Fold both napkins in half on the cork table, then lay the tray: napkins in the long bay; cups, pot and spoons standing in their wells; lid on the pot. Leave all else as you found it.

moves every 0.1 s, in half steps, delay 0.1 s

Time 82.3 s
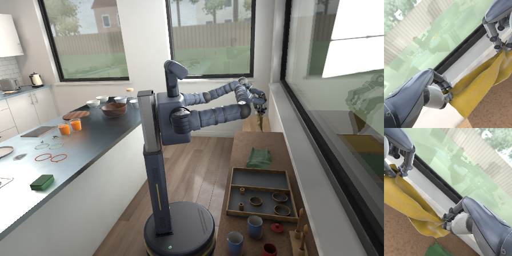C522 R610631622527596498596473492000t514538626i524550626m507552627r490543556l478542551e562599543 L622631667524597489412526540000t516456622i523443625m506444624r490457556l478459551e519621703

R507498458497500472500t502517494 L507498460487500474500
R506500464498500476500 L506498466490500477500
R504500473499500482500 L504500473493500483500
R502500486 L502500486494500491500
hold
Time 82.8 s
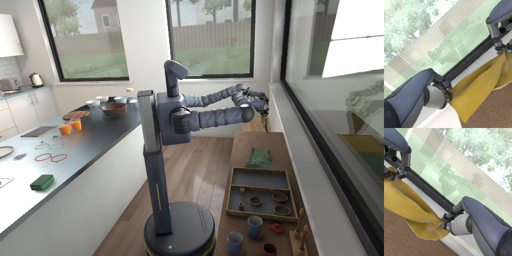C522 R612630613546589496588454493000t514538626i524550626m507552627r490543556l478542551e563600535 L625630658541589481419545537000t516456622i523443625m506444624r490457556l478459551e517627704

hold
L500500500
hold
hold
hold
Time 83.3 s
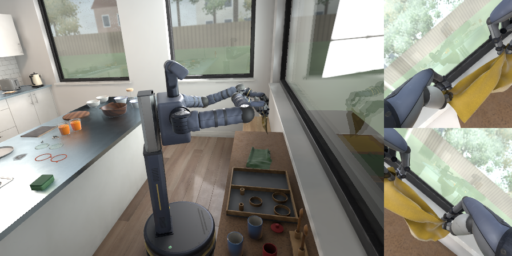C522 R612630612547588496588453493000t514538626i524550626m507552627r490543556l478542551e563600535 L625630658543588480420547537000t516456622i523443625m506444624r490457556l478459551e516628704

hold
hold
hold
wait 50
R485520509501500504500 L485520509503500504500
R472542517501500508500e500518514 L470542517503500508500
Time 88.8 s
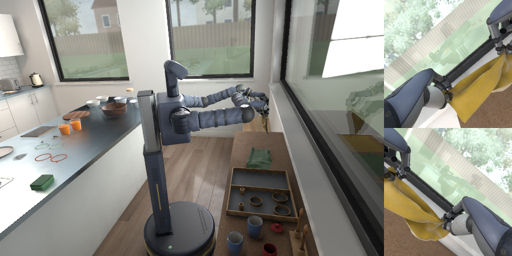C522 R612630612546588496588453493000t514538626i524550626m507552627r490543556l478542551e563600535 L625630658543588480420547537000t516456622i523443625m506444624r490457556l478459551e516628704

R463556522500500510500e500522522 L463556522504500510500
R460558525500500512500e500526524 L460560525504500511500
R459560523502500512500e498534525 L459560523506500513500
R461558521502500512500e497532521 L461558519506500513500
R465554518500500514500e497526519 L466554516506500511500
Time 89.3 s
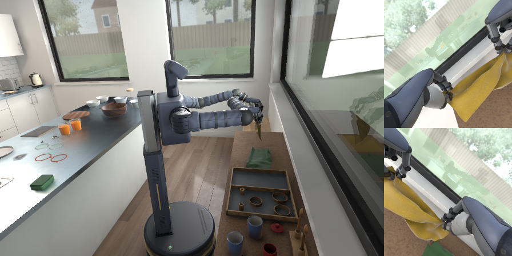C522 R603645618538592497592462492000t514538626i524550626m507552627r490543556l478542551e562607540 L615645664534593484416538538000t516456622i523443625m506444624r490457556l478459551e508631709

R470548513500500514500 L470548515506500511500
R471546511500500514500 L469544511506500513500
R469546509501500516500 L469544509507500515500
R469542509503500516500 L469544507506502513500
R467540510502500514500 L467542508506500513500
